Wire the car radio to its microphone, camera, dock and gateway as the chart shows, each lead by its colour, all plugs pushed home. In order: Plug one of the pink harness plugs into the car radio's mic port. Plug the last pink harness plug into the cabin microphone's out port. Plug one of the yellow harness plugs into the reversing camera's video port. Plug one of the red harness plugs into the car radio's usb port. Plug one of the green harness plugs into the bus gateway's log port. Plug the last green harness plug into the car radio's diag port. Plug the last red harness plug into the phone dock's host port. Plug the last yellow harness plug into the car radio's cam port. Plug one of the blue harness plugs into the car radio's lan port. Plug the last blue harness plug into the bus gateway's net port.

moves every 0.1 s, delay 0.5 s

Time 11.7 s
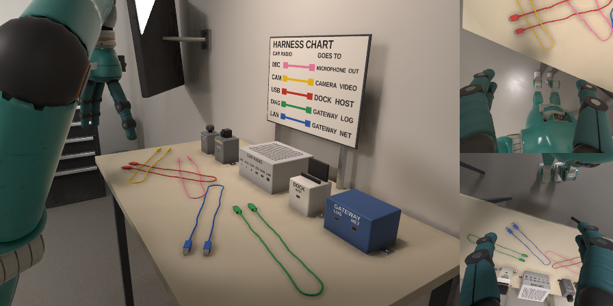C519 R443540408501600501422500563126t500425646i512574647m488574647e455507338 L407547498500600500579500438126t500575645i512426647m488426647e341523500

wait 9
Rt500501500i500499500m500499500 L497501500
Rt500509500i500491500m500491500 L483504503501499500500
Rt500512500i500488500m500488500 L467509506501498499500
Rt500511500i500489500m500489500 L454512508502496498500
Rt500508499i500490499m500490499 L449513508503495497500
Rt500507500i500489500m500489500 L447513509504494497500
Rt500506500i500489500m500489500 L447513509504493498500
Rt500506500i500488500m500488500 L447514509504492498500e443514494
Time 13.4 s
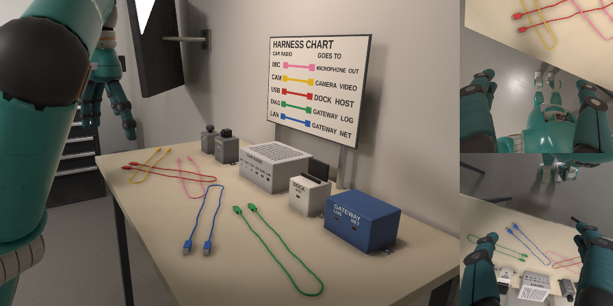C519 R443540408500600501422500563121t500430646i512568647m488568647e455507338 L402548499500600501579501439126t500575645i512426647m488426647e338524501

Rt500507500i500489497m500489497 L448514508504493498500
Rt500508500i500489492m500489492 L448513508504493497500
Rt500508500i500488486m500488486 L447513509504493498500
Rt500509497i500490487m500490487 L447514509504493498500
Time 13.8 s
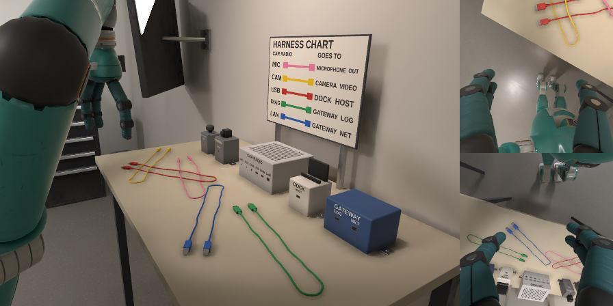C519 R443540408500600501422500563096t500441646i512554647m488554647e455507338 L380554502504600507584500445126t500575645i512426647m488426647e315530505

Rt500509493i500496493m500496493 L449514508505493498500
Rt500509490i500498496m500498496 L452513508505493498500
Rt500509488 L458511507504494499500
Rt500504494 L465509506503496500500e471512473
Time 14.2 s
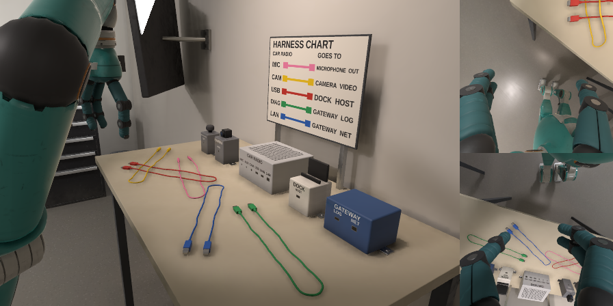C519 R443540408500600501422500563073t500450646i512540642m488540642e455507338 L357560506508599514589500455126t500575645i512426647m488426647e291537500

Rt500502496 L474507504502497500500e478505475
Rt500502497 L485504502
Rt500502500i500499500m500499500
Rt500503501i500497499m500497499
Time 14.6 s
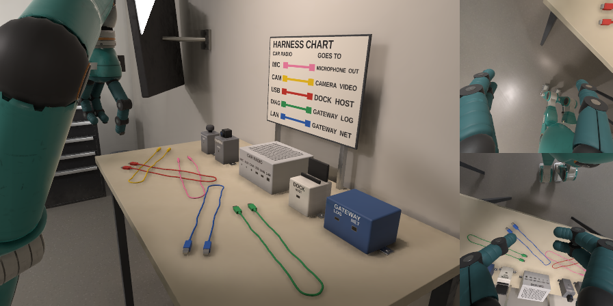C519 R443540408500600501422500563054t500461638i512532631m488532631e455507338 L335566509509597522593499464126t500575645i512426647m488426647e270548489

Rt500501498i500501500m500501500
Ri500501500m500501500
hold
R500499498501500500500
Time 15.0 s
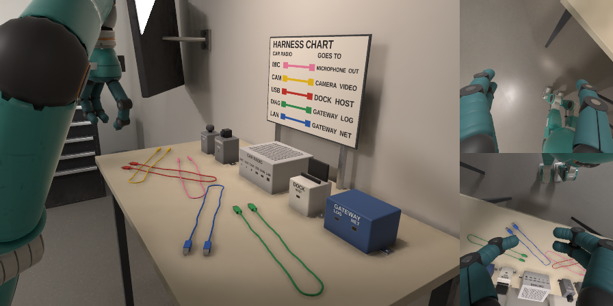C519 R443540408501600501422500563049t500466631i512532631m488532631e455507338 L326568510508597525595500468126t500575645i512426647m488426647e260551479

R501499496502499501500
R502498494502499501500
R502497493503498501500e500503490
R501497491504497501500e500504487
R501497489504497502500e503507485
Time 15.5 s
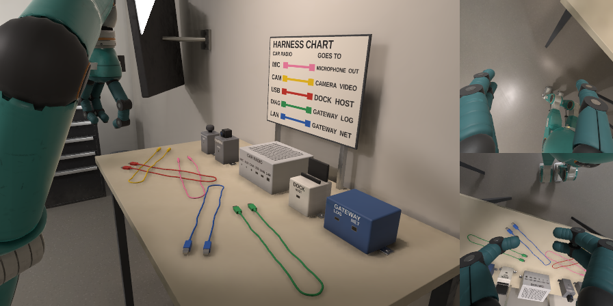C519 R443540408501600501422500563047t500467629i512531630m488531630e455507338 L326568510508597524595500468126t500575645i512426647m488426647e260551479

R502497488505497503500e505510484
R502497487506496503500e506512483
R501497486506494503500e507514482
R501498486506493503500e508515482
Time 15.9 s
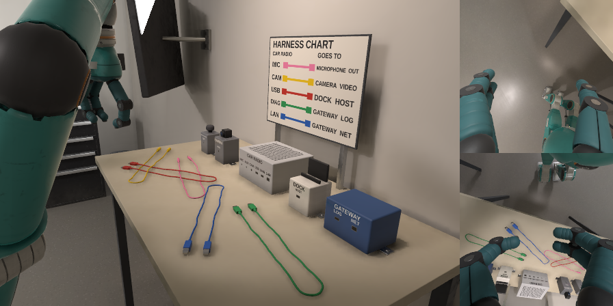C519 R444539405499600506420496560047t500467629i512532630m488532630e456509333 L326568510508597524595500468126t500575645i512426647m488426647e260551479

R500499486507493503500e509517483
R499500486508491503500e511520483
R499501486508490504500e513521485
R498502487508489504500e514522488
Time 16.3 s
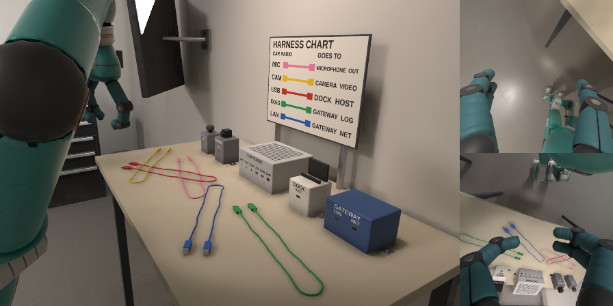C519 R444537400493599514417487554047t500467629i512532630m488532630e459514326 L326568510508597524595500468126t500575645i512426647m488426647e260552479

R496503489508487503500e515523491
R494504490508485503500e517524495
R493504491508484503500e518523498
R492505493507483502500e519523502
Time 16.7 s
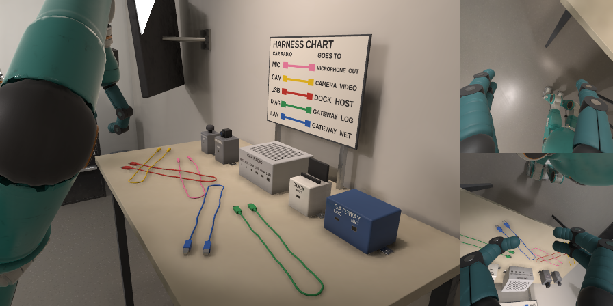C519 R444537394487596523412478543047t500467629i512532630m488532630e462520320 L326568510508597524595500468126t500575645i512426647m488426647e260552479

R490505494507482501500e519521507
R488506495507480500500e519520509
R486507495506479500500e520517514
R484508495503479501500e521515520
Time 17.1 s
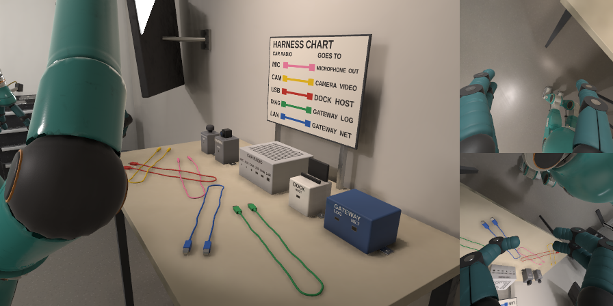C519 R442538390477592531407469521047t500467629i512532630m488532630e469531316 L326568510508597524595500468126t500575645i512426647m488426647e260552479

R483510494499479500500e520511525
R483511492497478499500e519508528
R482510491497477498500e516503531
R483509492496478496500e514498533
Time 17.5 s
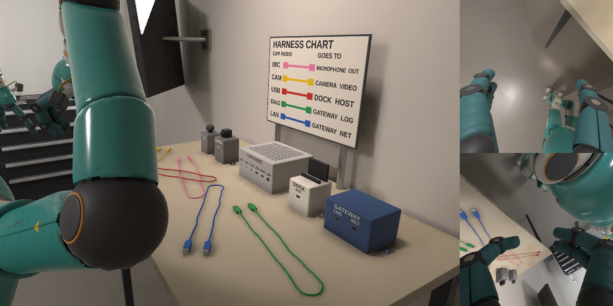C519 R437540387466588533406467491047t500467629i512532630m488532630e478541319 L326568510508597525595500468126t500575645i512426647m488426647e260552479

R488507503497480496500e513495541
R501503530499486498500e512495548
R513503559e511498553
R518507573500500500500e507500554
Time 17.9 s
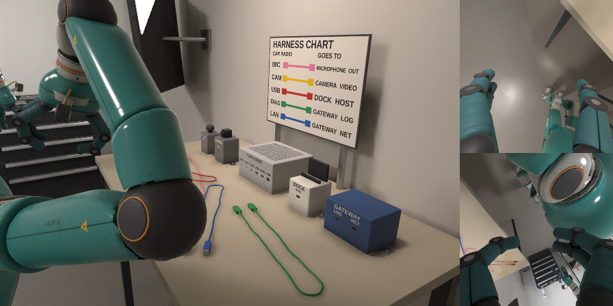C519 R429545383458589517415468458047t500467629i512532630m488532630e488546332 L326568510508597524595500468126t500575645i512426647m488426647e260552479

R517513574500502499500e503502552
R514519571499503496500e500503550
R511524567499503494500e496501547
R509528563499503492500e494501542
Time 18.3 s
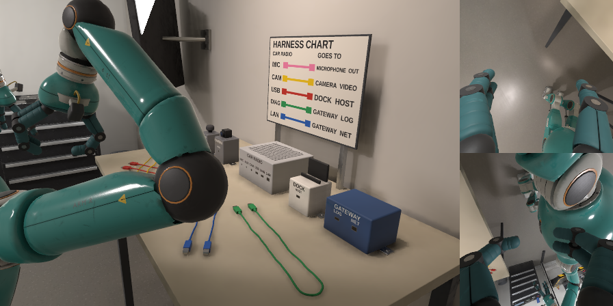C519 R428547394459591506424470442047t500467629i512532630m488532630e493544353 L326568510508597525595500468126t500575645i512426647m488426647e260551479

R508530557499503490500e491500540
R507531551499503489500e490501537
R507530544499502489500e490503532
R507529538499502489500e489501528
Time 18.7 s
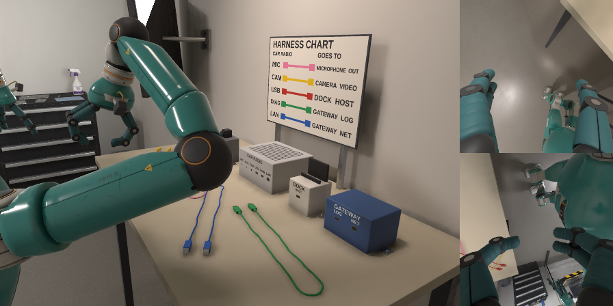C519 R434555425463593504422472444047t500467629i512532630m488532630e492545375 L326568510508597525595500468126t500575645i512426647m488426647e260552479

R506526533499501489500e489501525
R505523528500501490500e489501523
R505521523500501491500e491500517
R504517517500500493500
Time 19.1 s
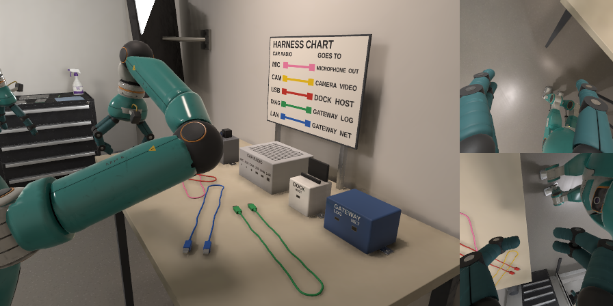C519 R436567445476597502417481447047t500467629i512532630m488532630e489545388 L326568510508597525595500468126t500575645i512426647m488426647e260551479

R503512513500500494500
R502509509500500495500
R501505505
hold
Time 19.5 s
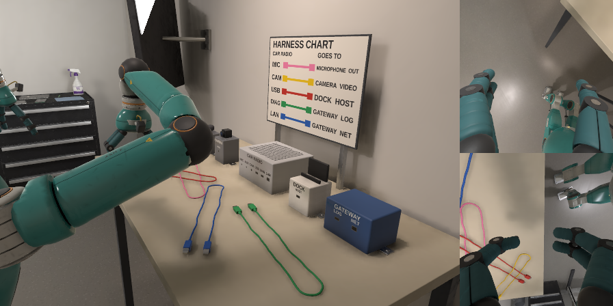C519 R439579460493600500415494448047t500467629i512532630m488532630e482545402 L326568510508597524595500468126t500575645i512426647m488426647e260551479

hold
hold
B502501500
B507505498
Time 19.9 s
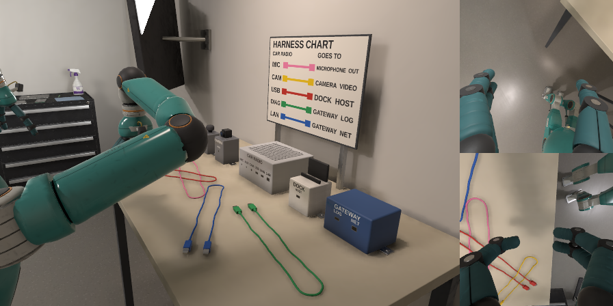C519 R440583464500600500415500448047t500467629i512532630m488532630e480546405 L326568510508597524595500468126t500575645i512426647m488426647e260551479

B515510496
B524516494
B532522492
B538526490
B544529489
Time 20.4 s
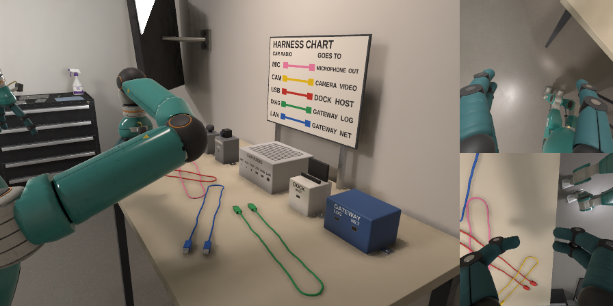C519 R440583464500600500415500448047t500467629i512532630m488532630e480546406 L326568510508597525595500468126t500575645i512426647m488426647e260551479

B548532488
B551534487
B552535486
B552535486
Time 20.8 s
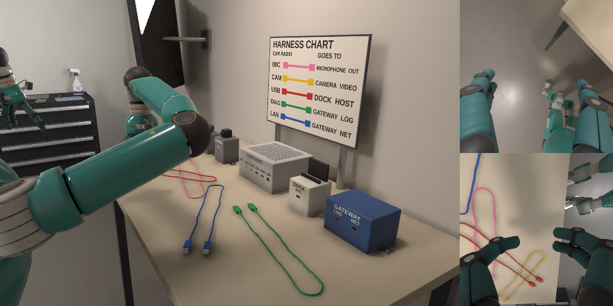C519 R442583474500600500414500449047t500467629i512532630m488532630e482546415 L329568522509597525594500466126t500575645i512426647m488426647e263551492

B551534487
B548532488
B543529489
B538526490
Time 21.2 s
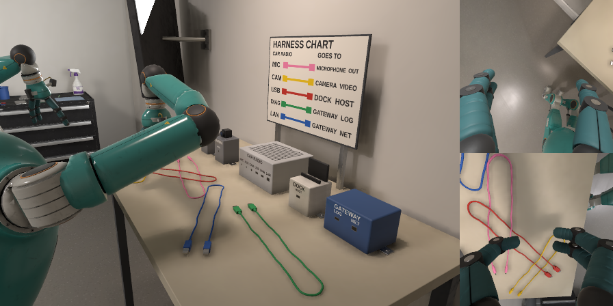C519 R448583495500600500412500453047t500467629i512532630m488532630e485546434 L337568547510597524593500463126t500575645i512426647m488426647e270551520

B532522491
B525517493
B516511496
B508505498
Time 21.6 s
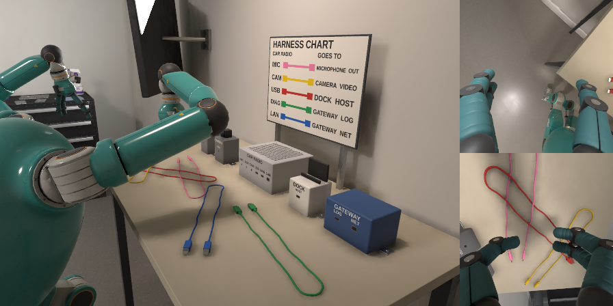C519 R456583521500600500410500457047t500467629i512532630m488532630e491546460 L347568578510597523591500459126t500575645i512426647m488426647e280551556

hold
hold
hold
hold
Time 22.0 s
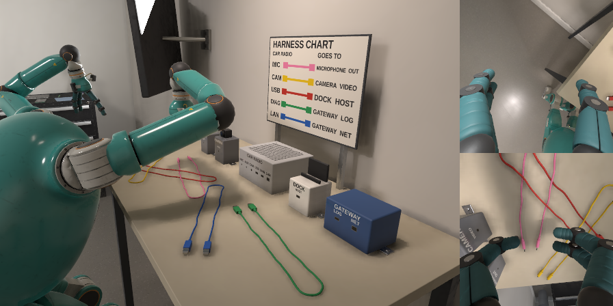C519 R460583533500600500409500459047t500467629i512532630m488532630e493546469 L353568593511597523590500457126t500575645i512426647m488426647e284551569

R501506510e497497504
R502513521500499500500e493496511
R502519529500498500500e490502520
R503523531500498500500
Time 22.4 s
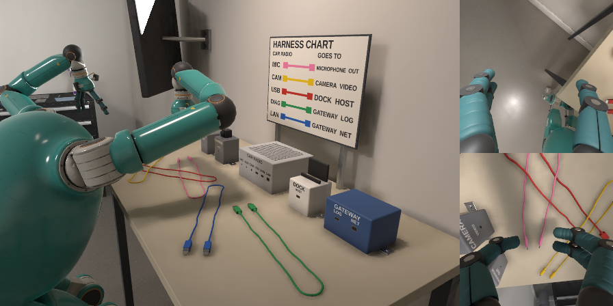C519 R461583534500600500409500459047t500467629i512532630m488532630e494546471 L354568594511597523590500456126t500575645i512426647m488426647e285551572

R503523527500498500500
R502520520
R501516514501498499500
R500511509
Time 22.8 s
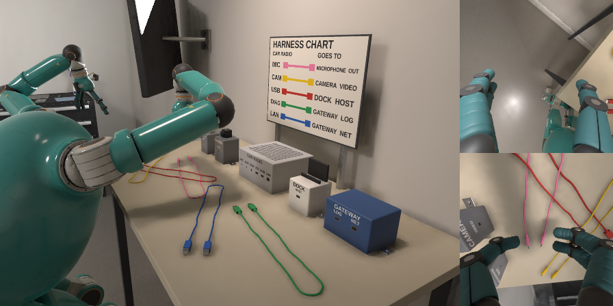C519 R461587540500600500409500458047t500467629i512532630m488532630e491545476 L354568594511597523590500456126t500575645i512426647m488426647e285551572

R500505505
R500502502500500500500
R500500500
hold
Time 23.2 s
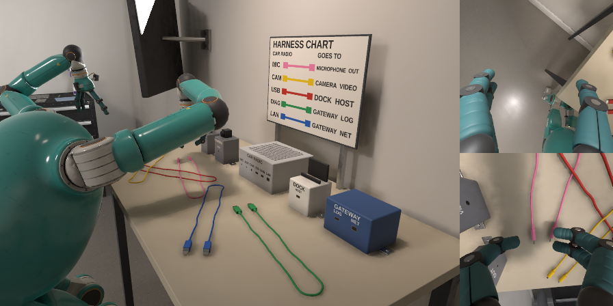C519 R462596551500600499410499456047t500467629i512532630m488532630e488550483 L354568594511597523590500456126t500575645i512426647m488426647e285551572

hold
hold
R500511501t500507500i500492500m500492500
R500522502t500511500i500488500m500488500
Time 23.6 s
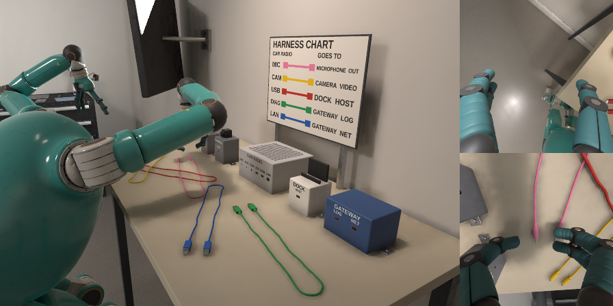C519 R462598553500600500411500455047t500467629i512532630m488532630e487551484 L354568594511597523590500456126t500575645i512426647m488426647e285551572

R500527502500501500500t500513500i500488500m500488500
R500525501t500501500i500500499m500500499
R500519500t500505497i500497498m500497498
R500512500t500499500i500496500m500496500
R500511500t500502501i500496501m500497502
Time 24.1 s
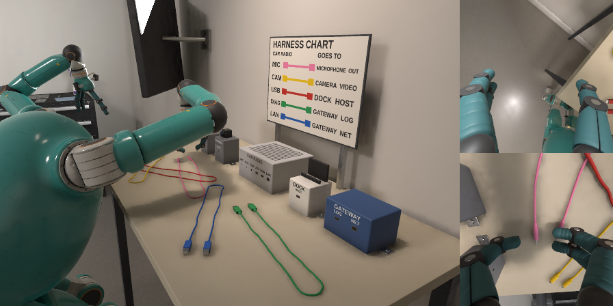C519 R462602553500600500411500455037t500472629i512526630m488526630e488553484 L354568594511597523590500456126t500575645i512426647m488426647e285551572

R501510500t500502501i500497501
Rt500503501m500498503
Rt500504498i500497499m500499501
Rt500508496i500492497m500494499
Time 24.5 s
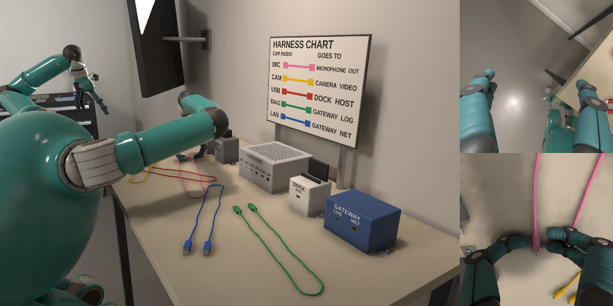C519 R462609553500600500410500455026t500478628i512522629m488521628e489557484 L354568594511597523590500456126t500575645i512426647m488426647e285551572

R501508500t500509495i500491496m500493498
R501507500t500505498i500495498m500495500
Rt500499501i500500501m500499502
R499504500t500499502i500500502m500502503
